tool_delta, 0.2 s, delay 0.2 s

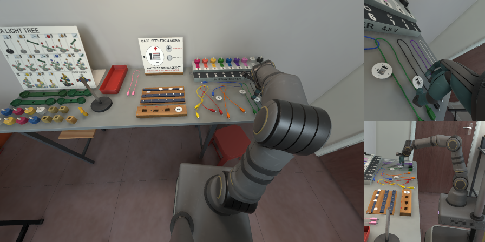R 394 452 453, 2 100 1, 93 -2 36, 23, tips 13 15 90, 14 64 92, 5 37 62. Base. Camera 479, 0 83 56, 100 0 0

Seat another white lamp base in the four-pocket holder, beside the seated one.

R503505518500499500501t500500500m500500500 B500500500
